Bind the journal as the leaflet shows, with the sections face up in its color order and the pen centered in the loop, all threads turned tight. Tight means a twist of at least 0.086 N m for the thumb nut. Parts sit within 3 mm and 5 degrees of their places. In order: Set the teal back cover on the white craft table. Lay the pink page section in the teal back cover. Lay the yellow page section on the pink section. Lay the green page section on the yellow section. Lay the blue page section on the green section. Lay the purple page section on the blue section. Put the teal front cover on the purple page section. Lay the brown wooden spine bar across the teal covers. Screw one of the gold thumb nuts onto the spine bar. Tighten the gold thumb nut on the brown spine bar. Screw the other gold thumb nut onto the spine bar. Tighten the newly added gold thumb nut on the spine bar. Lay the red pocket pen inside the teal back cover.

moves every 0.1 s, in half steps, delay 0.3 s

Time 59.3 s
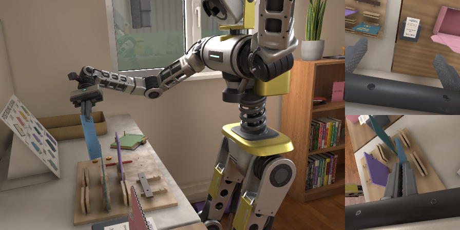C516 R419573506511552415404529506003e477562580 L482498412500600500526500403110e548467396

R512522609468542461500e586530558
R516524609470542462500e590522553
R521528608470540462500
R524532606470540465500
R527538604471540466500
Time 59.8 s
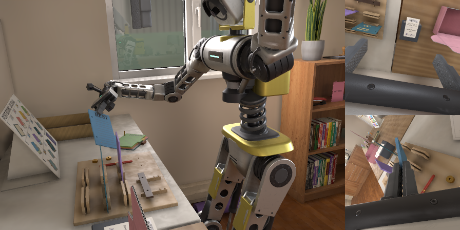C516 R421578534490525404425562524003e495570595 L482498412500600500526500403110e548467396

R531542602472540468500
R534546600473538470500
R537550597474536471500
R539556596474538471500
R541560592472538473500
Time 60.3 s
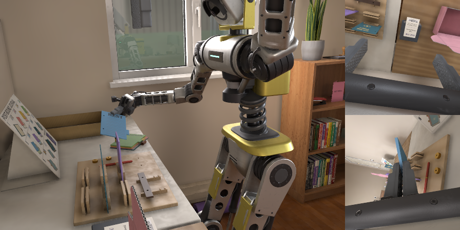C516 R430588566455506411464590524003e525575604 L482498412500600500526500403110e548467396

R541562585473536477500
R539562577474534479500
R529556560478532481500
R520544542481526486500
R510526520488516493500
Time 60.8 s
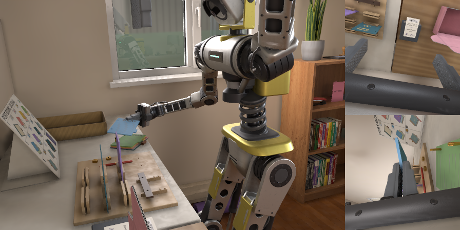C516 R441604591428500431493599508003e541578601 L482498412500600500526500403110e548467396

hold
R499500498
hold
hold
hold
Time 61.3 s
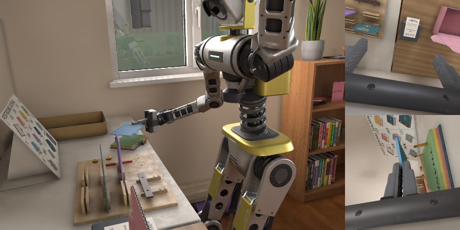C516 R444610597419499441500600499003e545580597 L482498412500600500526500403110e548467396

hold
R501510502
R501520502
R500522500
R502518499
R500512500
R500510500
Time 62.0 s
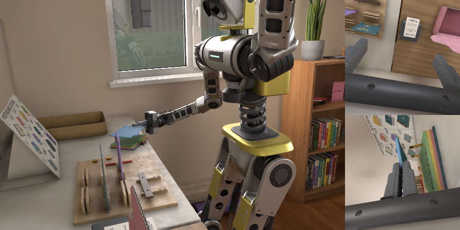C516 R444613597419499441499600499003e544580597 L482498412500600500526500403110e548467396

R500508500
R500506500
R500506500
R500506500
R500504500
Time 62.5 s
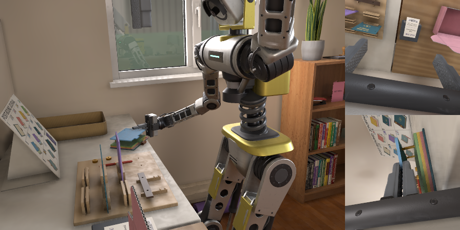C516 R444617597419499441499600499003e541581596 L482498412500600500526500403110e548467396

hold
hold
R500502500507500496500
R500506500513500494510
hold
R500500500503500501500
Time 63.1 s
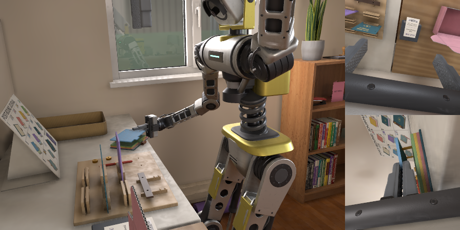C516 R444618597419499441499600499003e541582596 L482498412500600500526500403110e548467396

hold
hold
hold
R501500502508500483500e519488514
R504498502514500470500
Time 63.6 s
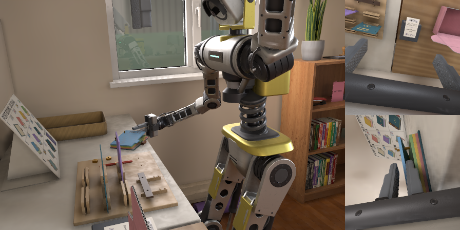C516 R444618597419505441502600505014e542581597 L482498412500600500526500403110e548467396

R518496512512500475500
R531498522507500486500
R539492530
R537480528
R525454517
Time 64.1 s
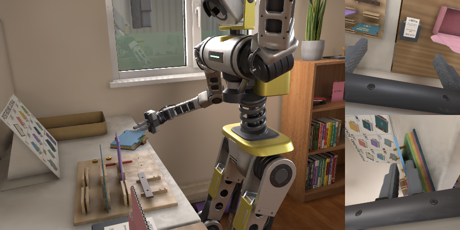C516 R447618599422523442518597513014e548575602 L482498412500600500526500403110e548468396

R510428501499498503516
R495424467500486514500
R487436432500470526500
R483454404506460532500
R483468387512456533500
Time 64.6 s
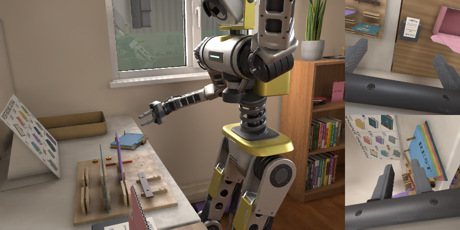C516 R453604600423521439515598515029e557568606 L482498412500600500526500403110e548467396

R487472377514454532500
R489472378516452532500
R496472381521448532500
R500470383523444535500
R504466385524442537500
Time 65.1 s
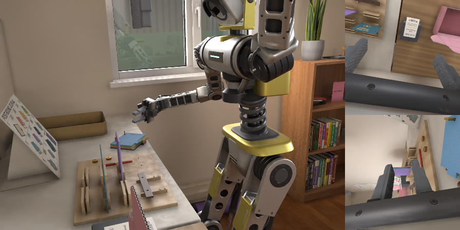C516 R448594570451509414477594524029e545573606 L482498412500600500526500403110e548467396

R507466386526442540500
R508466387528442544500
R507466390530442545500
R504468392532444549500e389490470
R502470394534446552500e387492452
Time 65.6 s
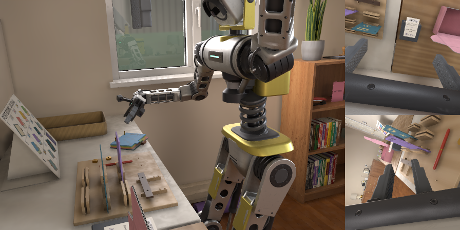C516 R449586541493520402437575520029e527572607 L482498412500600500526500403110e548467396

R499470393535448554500e386488436
R495472393537452552500e386482421
R489476400537458552500
R487478408536464551500
R488480424529474541500
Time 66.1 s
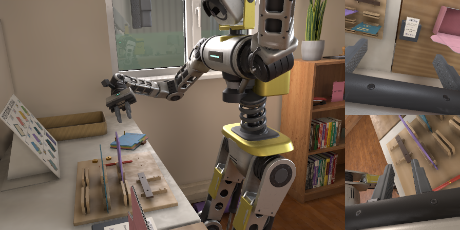C516 R449577508524559423404528492029e490568592 L482498412500600500526500403110e548467396

R490486444521482529500
R496492472511490517500
R499496491
hold
hold
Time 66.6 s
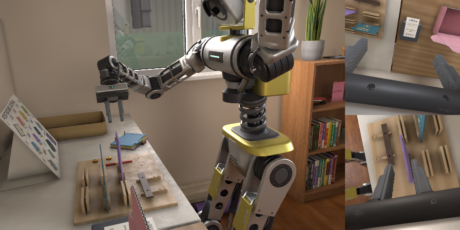C516 R447573490517582445404501473029e474561575 L482498412500600500526500403110e548467396

R502522492
R505542482
R506550477
R506550477
R504546481
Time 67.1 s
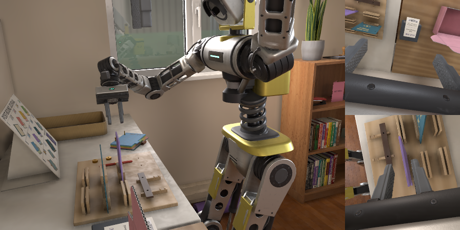C516 R447577488516582445404500473029e474562574 L482498412500600500526500403110e548467396

R505538485
R502520492
hold
R500502500
R500500500500500500470
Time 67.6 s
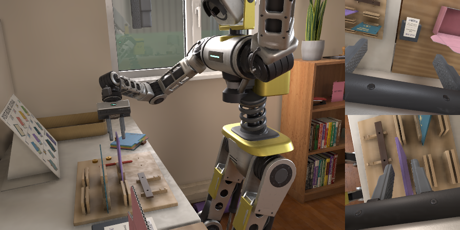C516 R448587483516582445404500472029e476566571 L482498412500600500526500403110e548467396

R500500500
hold
hold
hold
hold
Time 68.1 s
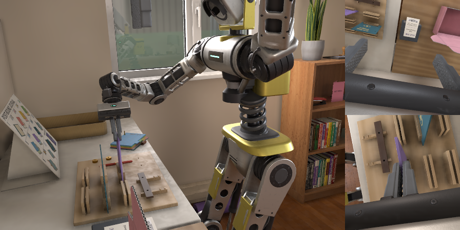C516 R448588483516582445404500473003e476566571 L482498412500600500526500403110e548467396

R500466500
R500432500
R499416506497504495500e481476493
R495422518490508488500e492486505
R487460549476520475500e523510547
R475500583464534464500e562534584
R473520601460542457500e586542594
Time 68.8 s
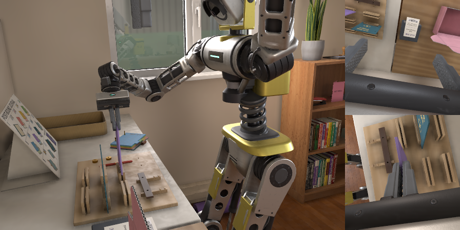C516 R448574484517580443403502475003e473562571 L482498412500600500526500403110e548467396

R475522607461544459500
R477520608461544459500
R480518611461544459500
R481518613461546459500e596520545
R484518614462546460500e593522530
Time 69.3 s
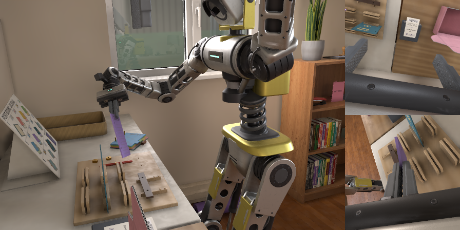C516 R442574509514549414405533503003e495570594 L482498412500600500526500403110e548467396

R491522614462544460500
R493526614461544459500
R496530615464544459500
R499534615465544461500
R504540612465542461500
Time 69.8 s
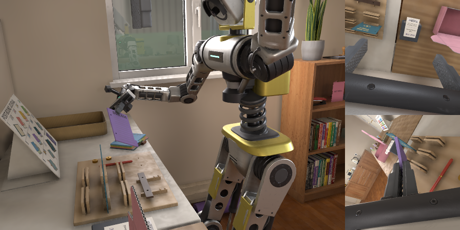C516 R438579541485513402431570520003e520575603 L482498412500600500526500403110e548467396

R509548609466542463500
R511556605470542465500
R514562601473540465500
R516570594475538469500
R518574582480536473500
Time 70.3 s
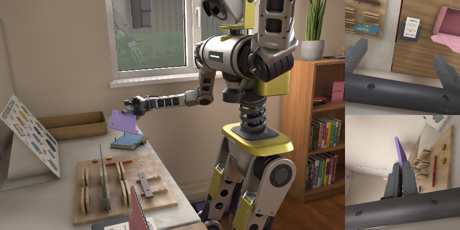C516 R439590573447495416470594514003e538577601 L482498412500600500526500403110e548467396

R515566559486530478500
R510552537491522482500
R504530517496512491500
R501510504
R500500500500500500500
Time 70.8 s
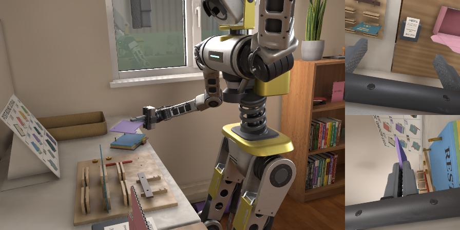C516 R444608595421498438497600501003e545579598 L482498412500600500526500403110e548467396

hold
R501500497
hold
hold
hold
R500510500
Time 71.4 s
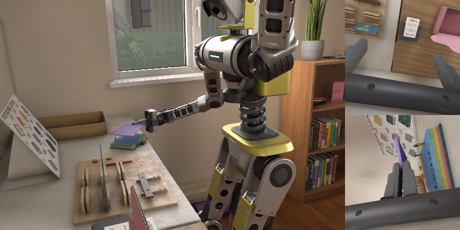C516 R444610596419500441500600500003e546580597 L482498412500600500526500403110e548467396

R501520502
R501522502
R500518500
R500512500
R498508501
R500508500
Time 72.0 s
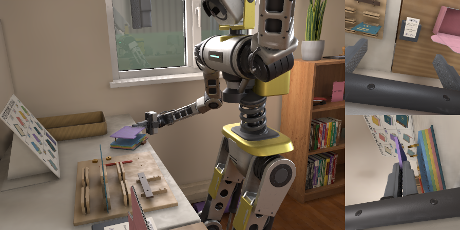C516 R444614596419500441500600500003e543581596 L482498412500600500526500403110e548467396

R500508500
R500508500
R500508500
hold
hold
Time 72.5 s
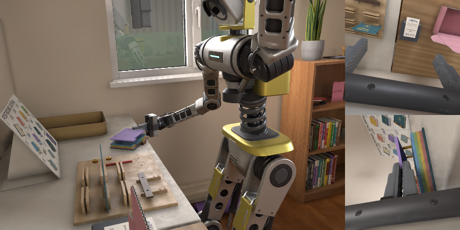C516 R444617596419500441500600500003e542582596 L482498412500600500526500403110e548467396

hold
R500498500506500498500
R500496500511500495510
R500496500508500497500
hold
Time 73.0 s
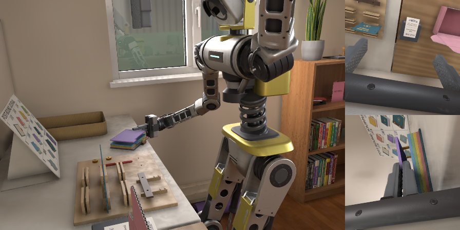C516 R444618596419501441500600502003e542581596 L482498412500600500526500403110e548467396

hold
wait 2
R501500502510500482500
R505498504517502467500e536462536
R520496513512500475500
R535496525506500487500
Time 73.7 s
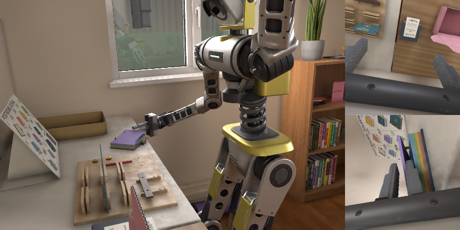C516 R444617596419504441502600505014e543581597 L482498412500600500526500403110e548467396

R539486530
R536470526
R522442512499498503500
R506420491497494507516
R495428453497480517500
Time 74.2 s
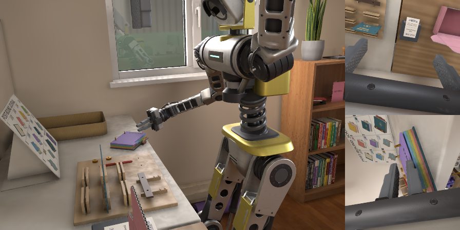C516 R451614602422524443520597514013e554570604 L482498412500600500526500403110e548467396

R489450414496468527500
R483464389498464530500
R482472378500466529500
R484476374503468527500
R486476373505468526500
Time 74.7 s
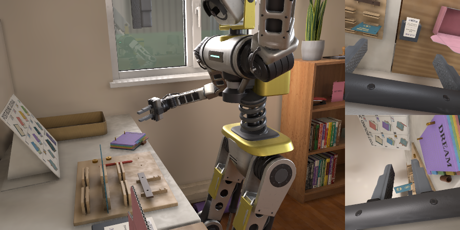C516 R451598589430512430503599514029e554570605 L482498412500600500526500403110e548467396

R488476372505466526500
R488478372508466526500
R492478374510466527500
R493476376513464530500
R495474376514462532500
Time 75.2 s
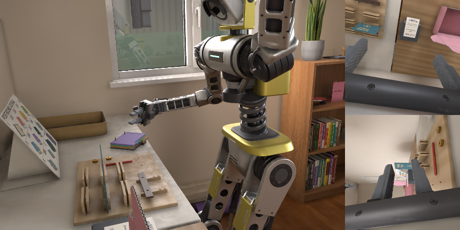C516 R447591554454500411474595514029e541578601 L482498412500600500526500403110e548467396

R498474377516458535500e409514471
R502474379521456539500e399508466
R503472381523454542500e391498461
R504472382526452547500e384488451
R504474382531452551500e380478437
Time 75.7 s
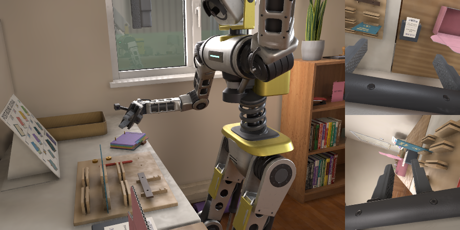C516 R446584520490503401441580509029e518582594 L482498412500600500526500403110e548467396

R502476382535454554500
R498476384539458556500
R494478385541462555500
R489482385539466553500
R485484390540472550500
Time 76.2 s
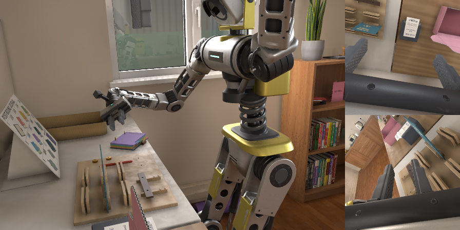C516 R447577487525535410411544492029e486574576 L482498412500600500526500403110e548467396

R483484397540480546500
R485484414533486536500
R488488438524492525500
R494494468512496514500
R496498491
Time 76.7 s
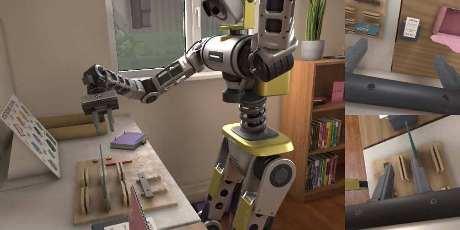C516 R444572457521576438403506475029e466554546 L482498412500600500526500403110e548467396

hold
hold
R503522491
R507542481
R506552477e515526483
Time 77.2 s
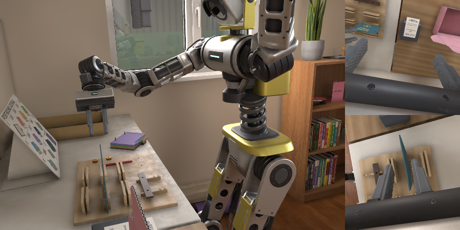C516 R442570451516582445404500472029e465550541 L482498412500600500526500403110e548467396

R506550477
R506546480
R505536485
R503520491
hold
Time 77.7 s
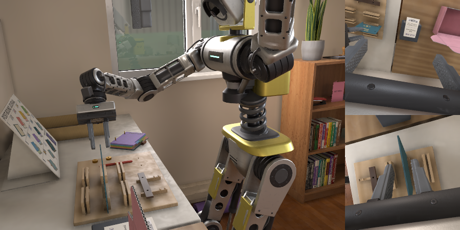C516 R444581446516582445404500472029e468555538 L482498412500600500526500403110e548468396

hold
R498500501500500500470
hold
R500500500
hold
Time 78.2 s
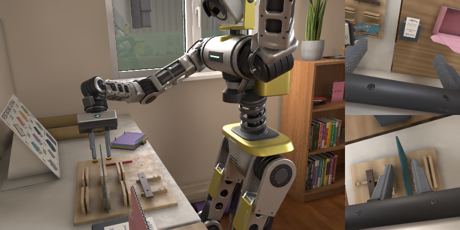C516 R444586444516582445404500472027e469557537 L482498412500600500526500403110e548468396

hold
hold
R500464500
R499428503499502498500
R500412514495502492500
R502420532486504483500
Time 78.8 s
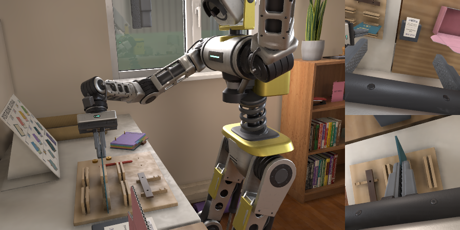C516 R444583444516582445404500472002e468556537 L482498412500600500526500403110e548468396

R500454569477514472500
R495492601470524462500e529570606
R491512618469528456500
R490516619472530456500
R490516619474532460500
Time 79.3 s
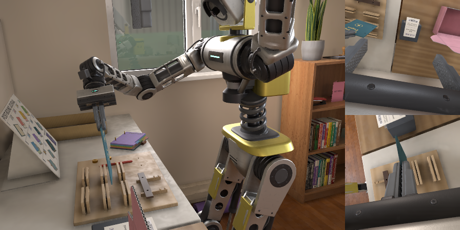C516 R444567459524568430403516482002e468559551 L482498412500600500526500403110e548467396

R488516620475534462500
R488518620476534463500e579538592
R488518620478534462500e583530579
R491520621478534462500
R491522621479534464500
